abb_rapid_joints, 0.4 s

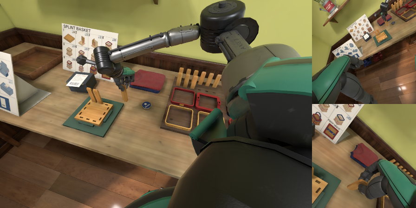R joints 106 50 -116 105 58 -88 118, 517 -284 164, 1 -2 -100, 52 -85 2, 3, tips 15 36 124, 24 54 125, 7 55 125, -10 43 56, -22 42 51. L joints -13 94 58 86 119 -104 -36, 361 456 488, 0 1 -100, -66 75 1, 96, tips 15 12 123, 21 -106 124, 4 -106 125, -13 -107 122, -28 -104 102. Torso joints 307. Base. Head -44 45. Camera 87 -57 562, 47 -49 -73, -69 -72 4
T_ROB_R: MoveAbsJ [105.8,50.1,-116.4,104.9,58.2,-87.9,117.6], vmax, fine, tool0;
T_ROB_R: g_MoveTo 3.0;
T_ROB_R: Set_thumb [15.2,36.3,123.8];
T_ROB_R: Set_index [23.6,53.8,125.2];
T_ROB_R: Set_middle [6.5,54.7,124.8];
T_ROB_R: Set_ring [-10.2,42.7,56.0];
T_ROB_R: Set_little [-22.0,41.9,50.9];
T_ROB_L: MoveAbsJ [-13.4,94.1,58.1,86.0,119.2,-103.5,-36.5], vmax, fine, tool0;
T_ROB_L: g_MoveTo 96.0;
T_ROB_L: Set_thumb [15.0,12.0,123.1];
T_ROB_L: Set_index [21.1,-105.7,124.2];
T_ROB_L: Set_middle [4.0,-106.2,125.3];
T_ROB_L: Set_ring [-12.5,-106.9,121.5];
T_ROB_L: Set_little [-28.1,-104.4,102.2];
Set_torso [306.7];
Set_base [0.0,0.0,0.0];
Set_head [-43.8,44.6];

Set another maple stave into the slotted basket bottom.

T_ROB_R: MoveAbsJ [100.7,33.1,-113.2,89.3,61.3,-87.9,119.4], vmax, fine, tool0;
T_ROB_R: g_MoveTo 0.0;
T_ROB_R: Set_thumb [17.0,51.9,118.3];
T_ROB_R: Set_index [22.2,45.7,122.2];
T_ROB_R: Set_middle [5.4,47.6,121.3];
T_ROB_R: Set_ring [-10.6,42.1,56.2];
T_ROB_R: Set_little [-21.5,41.5,51.3];
T_ROB_L: MoveAbsJ [-13.8,93.6,57.8,86.6,119.0,-103.0,-36.5], vmax, fine, tool0;
Set_torso [311.2];
Set_base [-0.1,0.0,0.0];
